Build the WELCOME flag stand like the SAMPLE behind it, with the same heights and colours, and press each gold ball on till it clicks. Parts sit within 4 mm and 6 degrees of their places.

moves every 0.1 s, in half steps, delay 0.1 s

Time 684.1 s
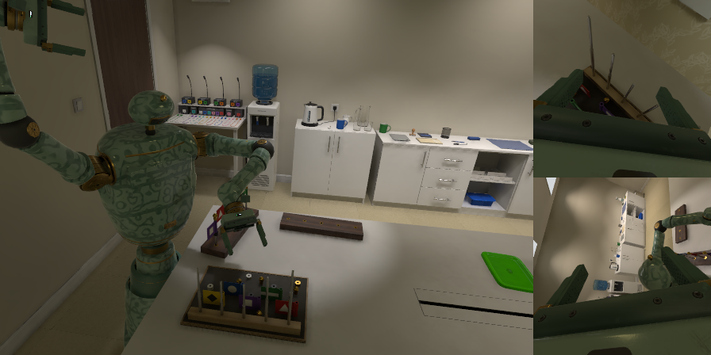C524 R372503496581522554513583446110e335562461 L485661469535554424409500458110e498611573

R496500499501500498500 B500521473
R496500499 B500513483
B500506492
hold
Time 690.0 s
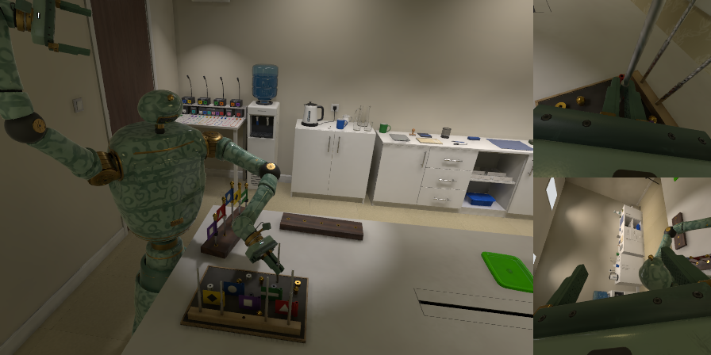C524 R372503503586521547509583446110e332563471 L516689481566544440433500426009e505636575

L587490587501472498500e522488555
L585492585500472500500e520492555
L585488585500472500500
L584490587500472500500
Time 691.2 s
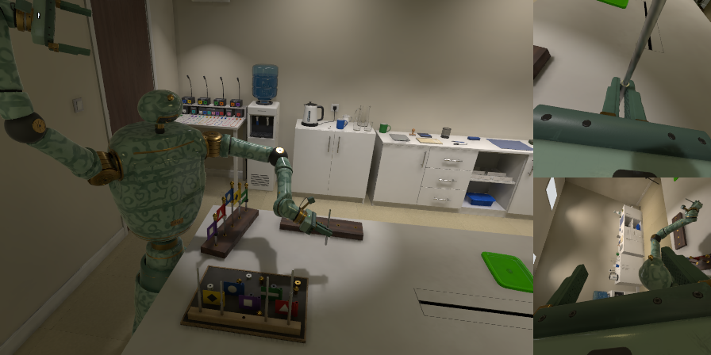C524 R372503503586521547509583446110e332563471 L569685535588544485483500401009e514629608

L571516590500490500500e497498544
L570516588498492499500e497498539
L570520588500492500500
L568522590500494500500
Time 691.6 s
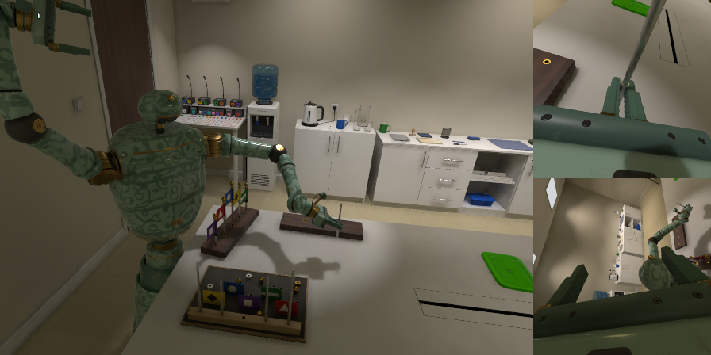C524 R372503503586521547509583445110e332563471 L585688554589544492491500400009e514628617

L567524589500496500500
L564526589500496500500
L564526589
L561526584500498500500
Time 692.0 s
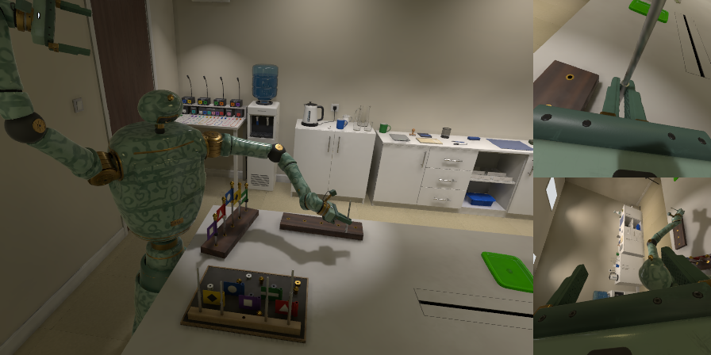C524 R372503503586521547509583445110e332563471 L600694573590544496495500400009e513630622

L549522569
L536518550
L518510528
L505502509
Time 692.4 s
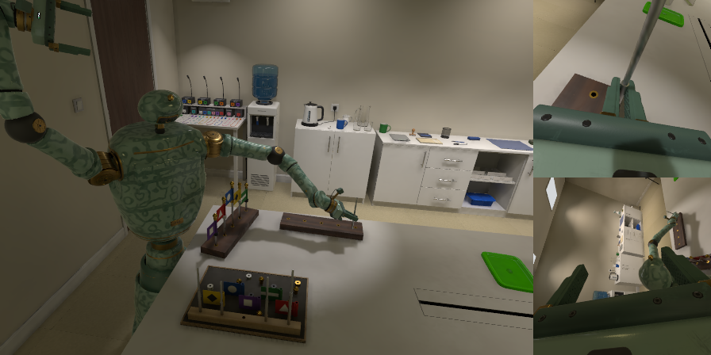C524 R372503503586521546509583445110e332563471 L611699588590544497496500400009e512633622

hold
hold
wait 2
L498498499
hold
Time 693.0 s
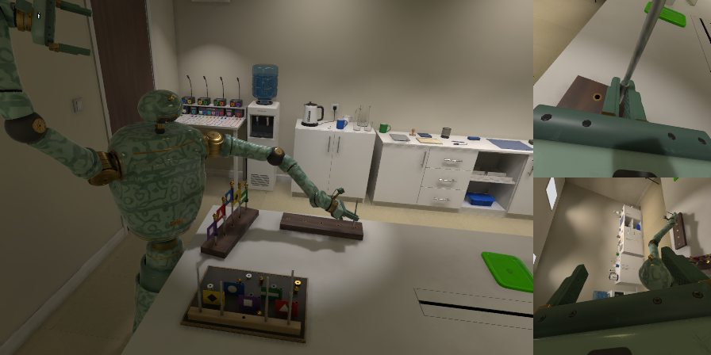C524 R372503503586521547509583445110e332563471 L612699589590544497496500400009e512634622

L500498500
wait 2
L510504513
L520510529
L528514541
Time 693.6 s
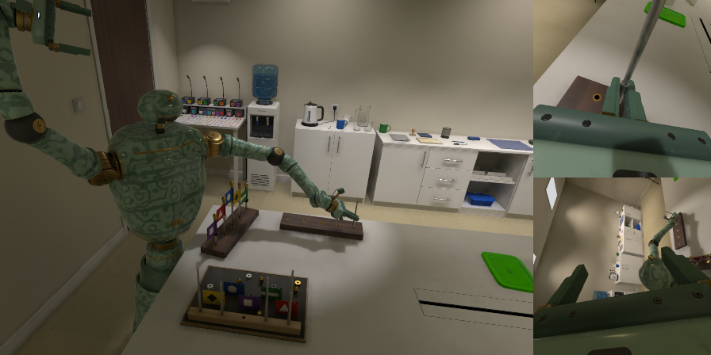C524 R372503503586521547509583446110e332563471 L613699589590544497496500400009e512634621

L528514541
L520510529
L509504515
L502504507
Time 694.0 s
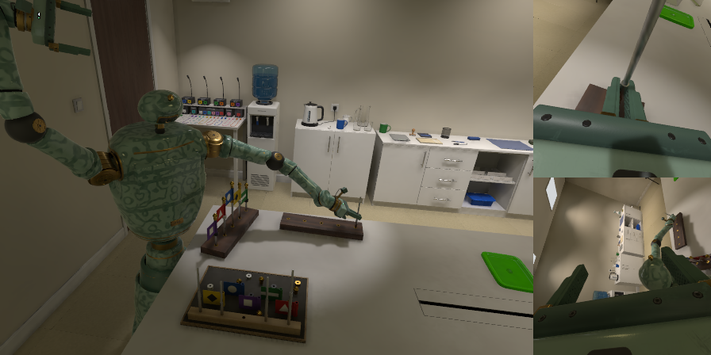C524 R372503503586521546509583445110e332563471 L618703597589545496496500400009e511639618

L500508500
L500510500
L499508502
L500506500
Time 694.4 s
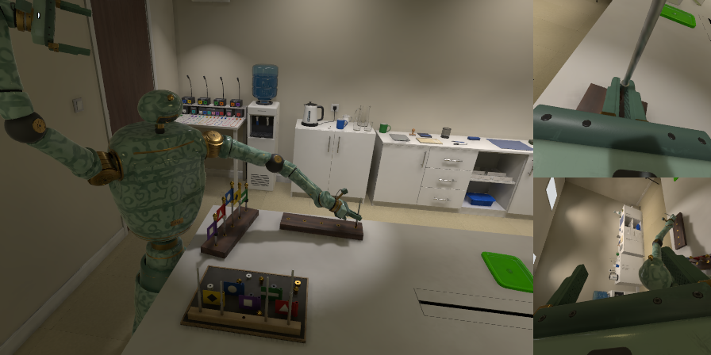C524 R372503503586521547509583445110e332563471 L619704598589545497496500400009e511641616

hold
hold
hold
hold
L500512500
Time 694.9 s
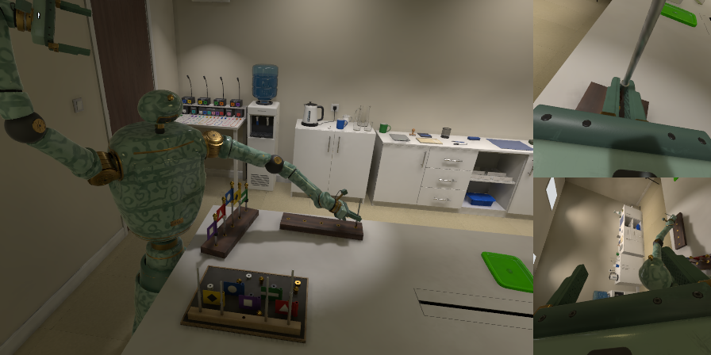C524 R372503503586521547509583445110e332563471 L619705598589545497496500400009e511641615

L500526500
L500526500
L500518500
hold
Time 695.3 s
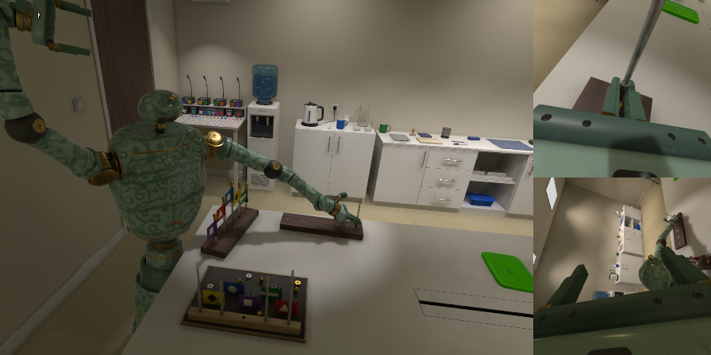C524 R372503503586521547509583446110e332563471 L619709598589544497496500400009e509646611

hold
hold
hold
L500498500500500500529
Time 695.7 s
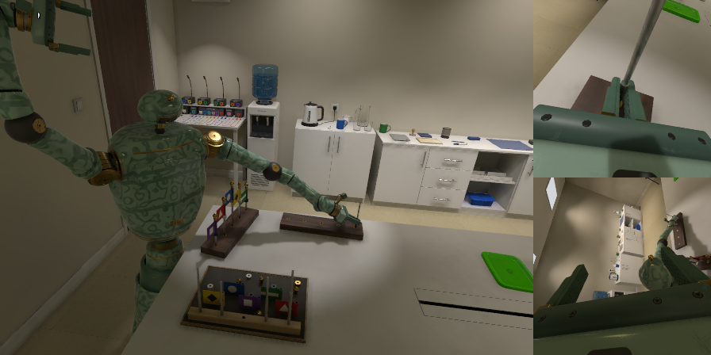C524 R372503503586521547509583445110e332563471 L619710598589544497496500400009e508648609

hold
hold
hold
L499500502
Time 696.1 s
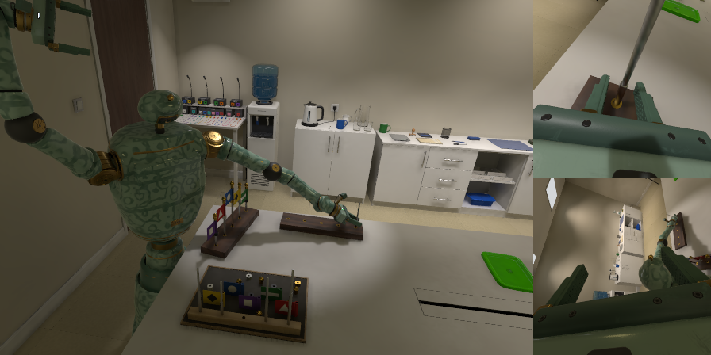C524 R372503503586521547509583445110e332563471 L619710597589545497496500400038e508648609

hold
hold
hold
hold
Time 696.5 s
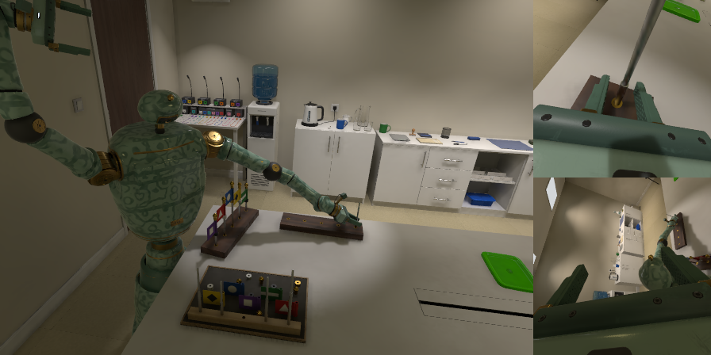C524 R372503503586521547509583446110e332563471 L619710598589545497496500400038e508648609

L482500500
L463500498e514452568
L453498497500502500500
L445498494
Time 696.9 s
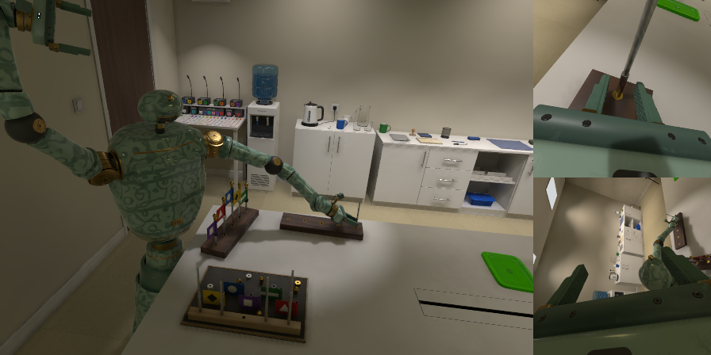C524 R372503503586521547509583445110e332563471 L614710597590544497496500400038e510643616

L424498482502506501500
L403498467500510503500
L396498453500514503500
L399498440501516506500
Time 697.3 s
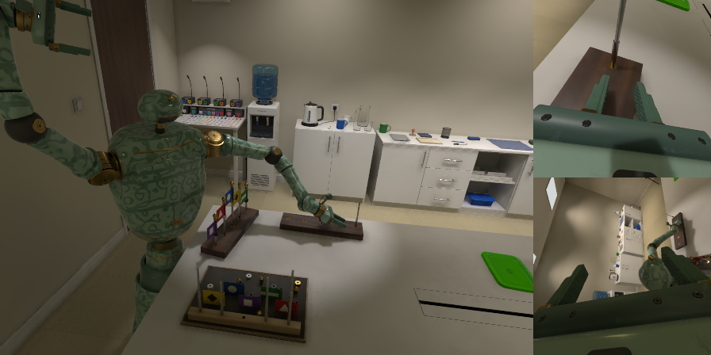C524 R372503503586521547509583446110e332563471 L596710593589546493491501400038e509636631

L405498430501520506500
L410496421501522506500
L415496412502524507500e504492495
L417496409502526507500e507494485
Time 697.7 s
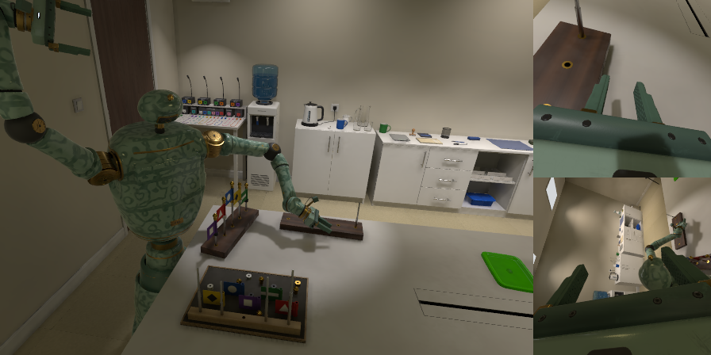C524 R372503503586521547509583446110e332563471 L577709578585549481478501403038e508633637

L420496406502526507500
L421498407502526507500
L421496407502526507500
L421496407502526507500
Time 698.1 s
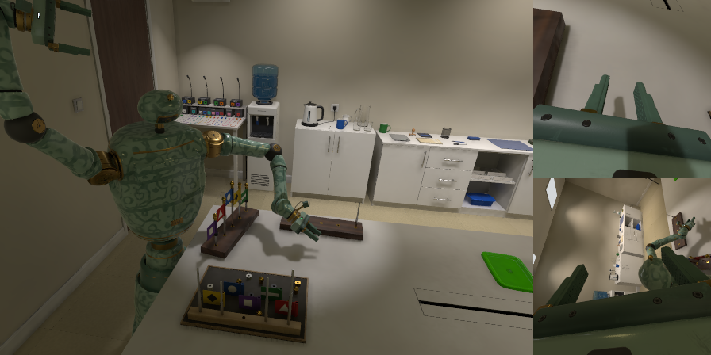C524 R372503503586521547509583445110e332563471 L560709559578554467460501408038e509633633

L423494408502526507500
L421496407504526508500e513504453
L420496408505526507500e512504445
L420496408503526505500e509506442
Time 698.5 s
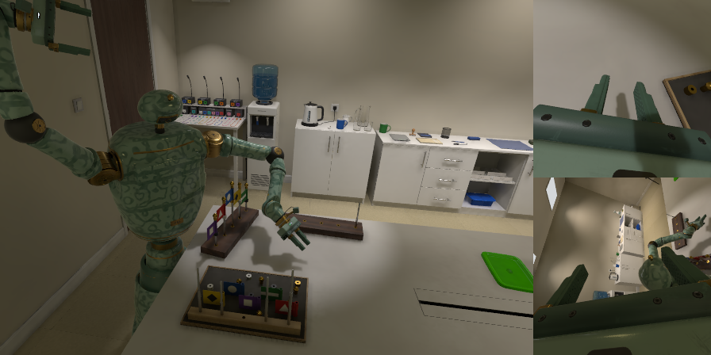C524 R372503503586521547509583445110e332563471 L543708539567558454443501418038e511634625

L420494408503524505500
L420494411505524507500
L422496410505526507500
L423500411505526507500
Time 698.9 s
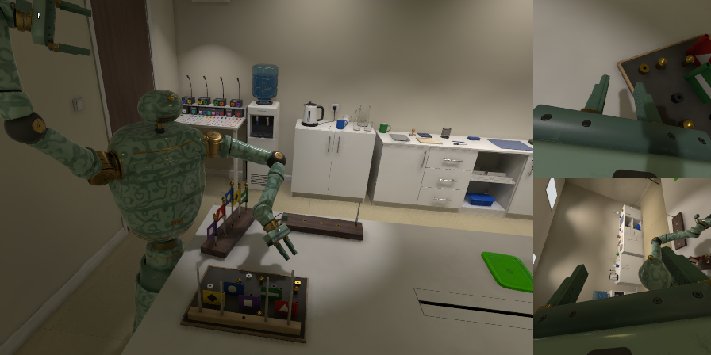C524 R372503503586521547509583445110e332563471 L526707520556563445429501429038e512636612

L424504409505524504500
L429510413505522504500e491504420
L446520430503518505500
L470524452502512504500
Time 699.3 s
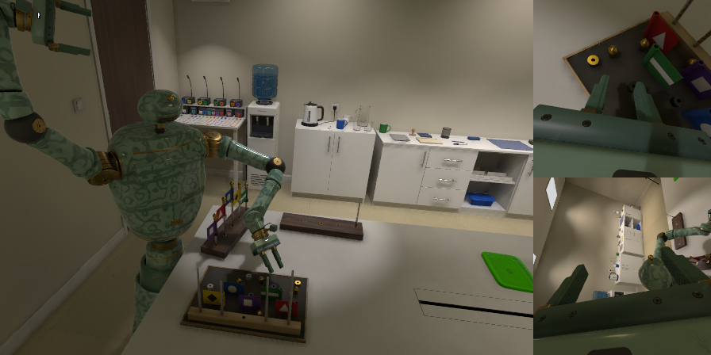C524 R372503503586521546509583446110e332563471 L510709502544566439418501442038e511638596

L485518477
L497506495500502500500
hold
hold
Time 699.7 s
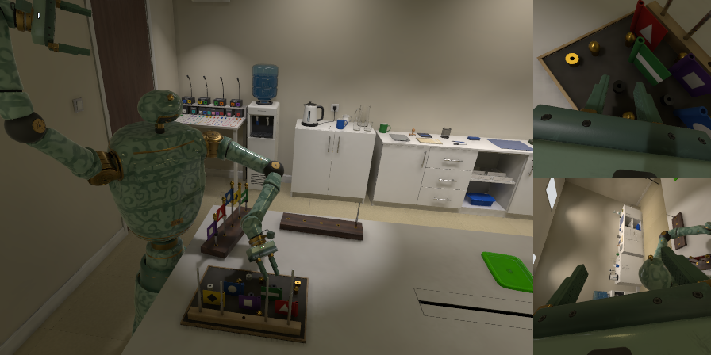C524 R372503503586521547509583445110e332563471 L508712497540567438416500446038e509639590

L499498502
hold
L503512497
L508534491
L509546486
L509544486
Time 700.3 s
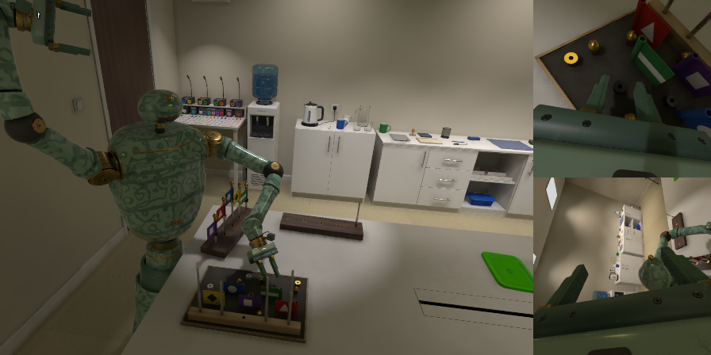C524 R372503503586521547509583445110e332563471 L508715496540567438416500446038e508641589

L505530491
hold
hold
L499500502500502500463
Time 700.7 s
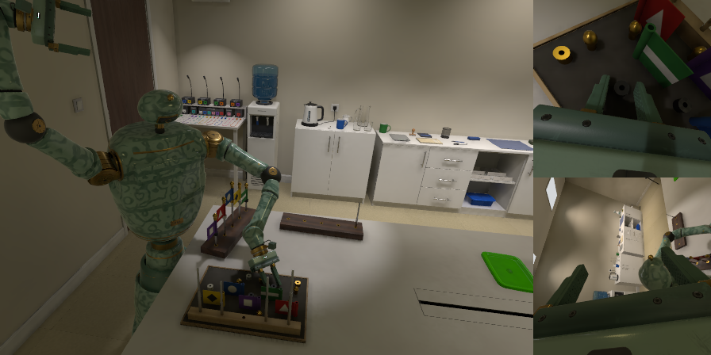C524 R372503503586521547509583446110e332563471 L510721494540567438416500446038e506645586

hold
L500500500500500500500
hold
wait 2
L524478515500494500500
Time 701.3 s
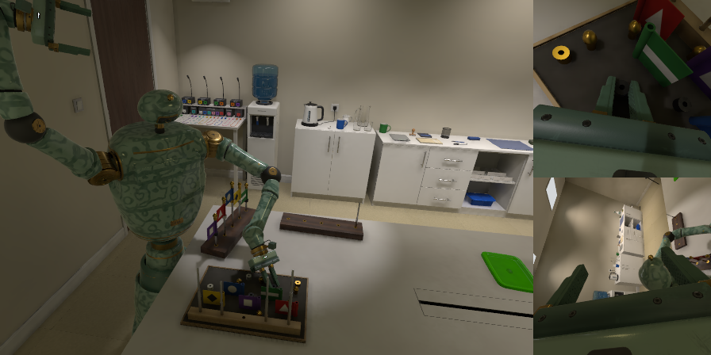C524 R372503503586521547509583445110e332563471 L510721494540567438416500446021e506645586

L551456532500486500500
L578456546500478500500
L594468556500472500500
L601478560500470500500
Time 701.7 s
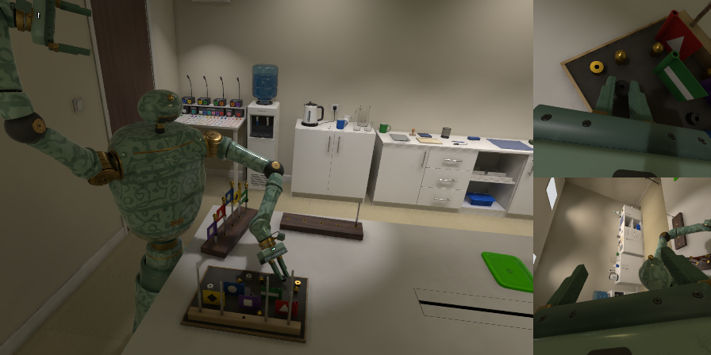C524 R372503503586521547509583445110e332563471 L522715501547567443423500436021e509640592

L603482561500470500500e512478536
L603488564500470500500e510480532
L602488565500470500500e507484529
L598484570501470498500e506484531
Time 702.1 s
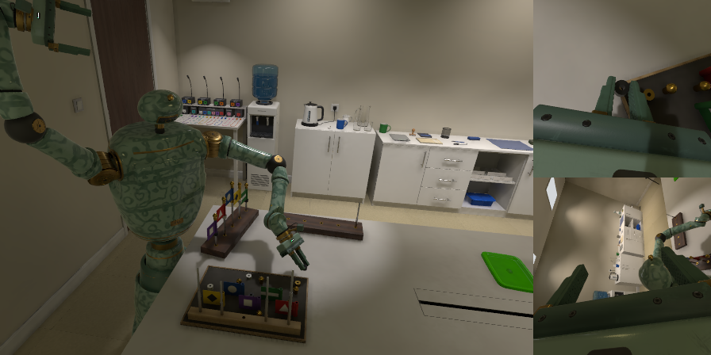C524 R372503503586521547509583446110e332563471 L544711514558567454438500421021e512636600

L594480572501470498500e506484531
L590476576500470500500e506482531
L586470578500470500500
L579466583500470500500
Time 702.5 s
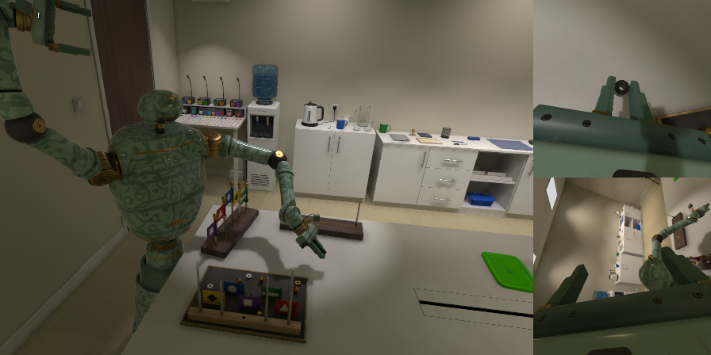C524 R372503503586521547509583446110e332563471 L564707529567568468457500410021e513633606

L577464586501470498500
L571460587501472498500
L567456591500472500500
L562452592500472500500
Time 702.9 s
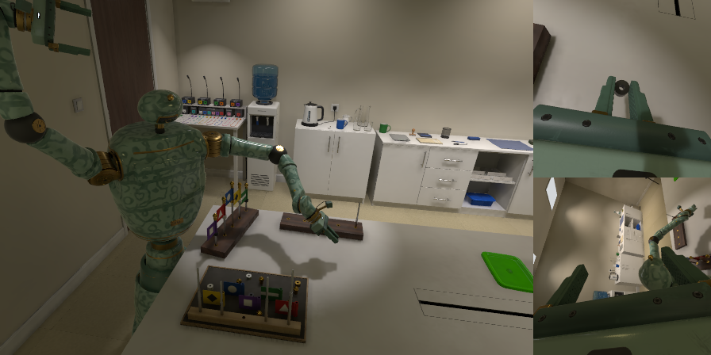C524 R372503503586521547509583446110e332563471 L580699547572567483477501403021e514629614

L556450593500472500500
L555448594501472498500e496474536
L553448593500474500500e497474529
L552450594500474500500
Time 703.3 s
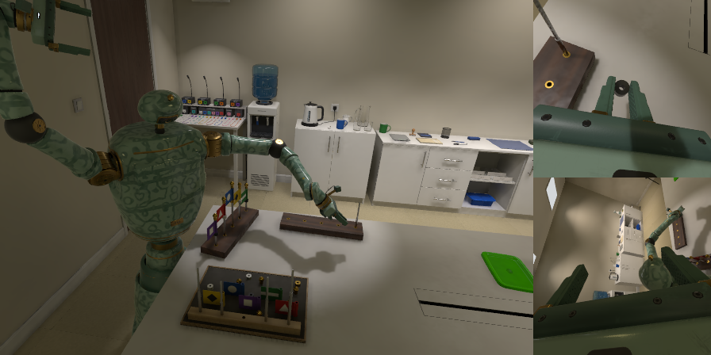C524 R372503503586521547509583446110e332563471 L592689567574567498497501400021e513624622

L552450594500474500500
L555456597501476498500
L554460591501478498500
L547474578500482500500
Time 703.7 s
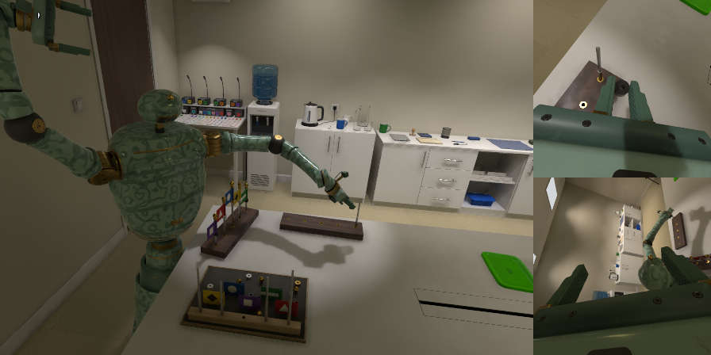C524 R372503503586521547509583445110e332563471 L604679587573567511515501401021e513620627

L537486556500488500500
L520494529
L507498511
hold
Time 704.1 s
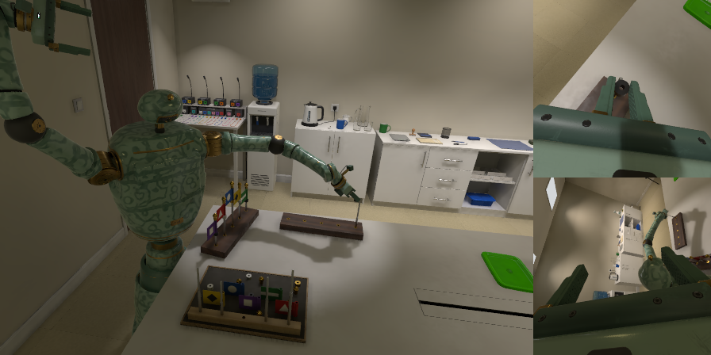C524 R372503503586521546509583445110e332563471 L611677597572567517522501402021e513620626

hold
L517504504
L534508510
L528506507
L513502503
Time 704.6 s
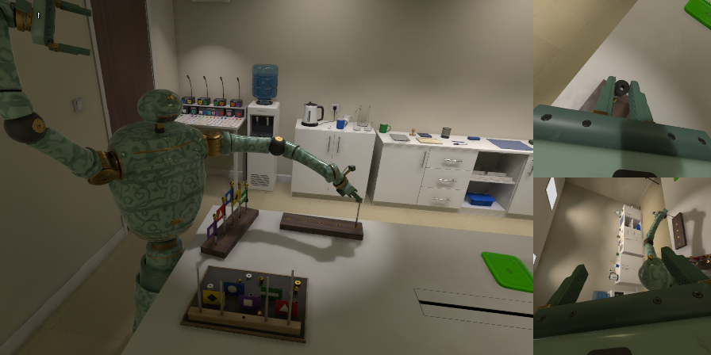C524 R372503503586521546509583445110e332563471 L614678598572567517522501402021e513622623

L504502501
L500508500
L498512499
L500510500
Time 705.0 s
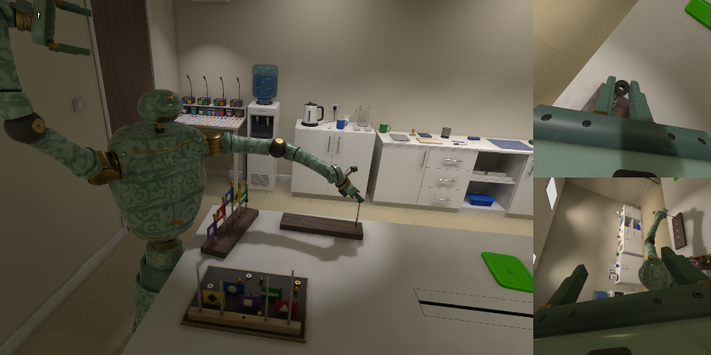C524 R372503503586521547509583445110e332563471 L616679598572567517522501402021e514623620

hold
L499500502
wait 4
L499498502
hold
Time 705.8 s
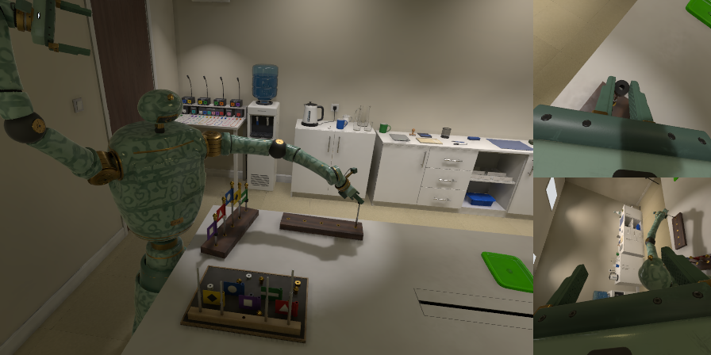C524 R372503503586521547509583445110e332563471 L616680598572567517522501402021e514623620

hold
hold
L500526500
L500556500
L500574500
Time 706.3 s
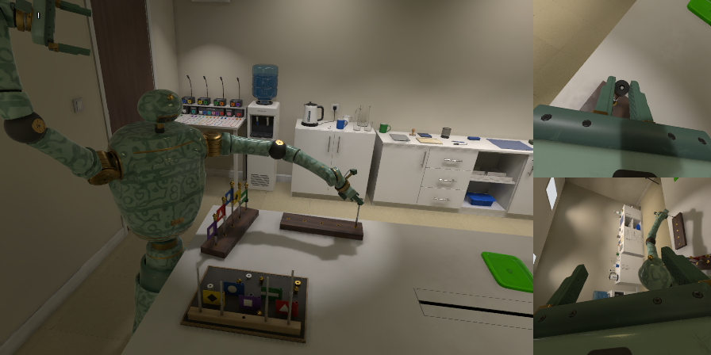C524 R372503503586521547509583445110e332563471 L616684598572567517522501402021e514624619

L500574500
L500564500
L498548499
L497526500
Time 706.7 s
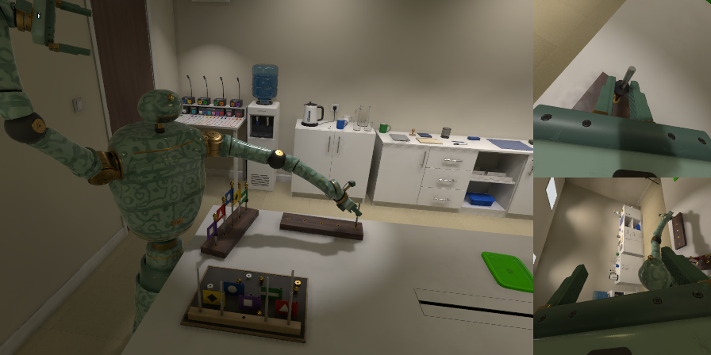C524 R372503503586521546509583445110e332563471 L616699598572567517522501402021e513633611

hold
hold
hold
L500498500501500498516
hold
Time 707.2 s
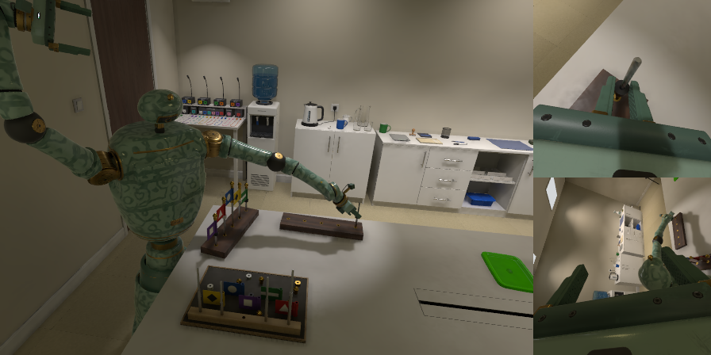C524 R372503503586521547509583445110e332563471 L616701598572567517522501402021e512636609

hold
hold
hold
hold
L471502484499500502500e505472538
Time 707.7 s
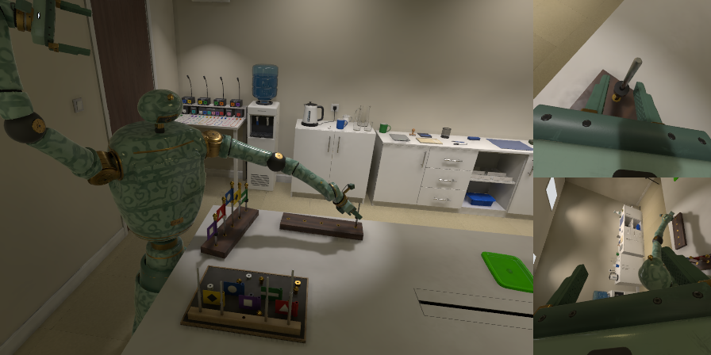C524 R372503503586521547509583445110e332563471 L616701598573567517522501402037e512636609

L441504467
L424508451499502502500
L422512428499504502500
L427516412500504503500
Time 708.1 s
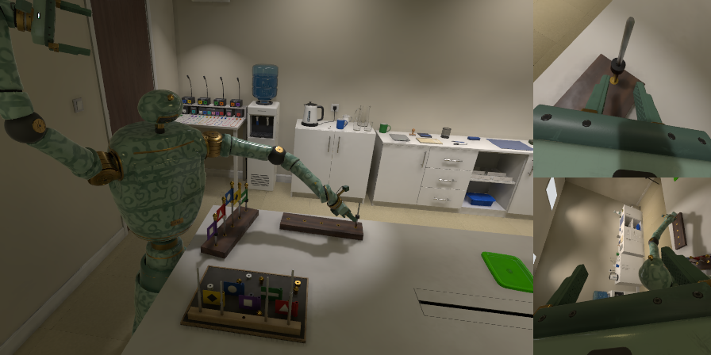C524 R372503503586521547509583445110e332563471 L606702592572567516521501402037e513630618

L435518405500504503500
L440518399500504503500e503506456
L445518400497504503500e503508446
L447518397499506504500e499512442
